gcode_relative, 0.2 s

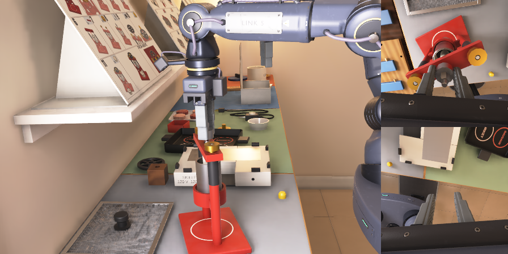R 401 -248 319, 0 0 -100, 26 -97 0, 32. L 536 188 244, 0 0 -100, -23 -97 0, 29. Base. Camera 430 1012 500, 16 -95 -28, -99 -15 -7

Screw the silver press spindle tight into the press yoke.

T2 G91 G1 X-0.1 Y0.2 Z-0.6 A0.0 B0.1 C-23.4 S25.3
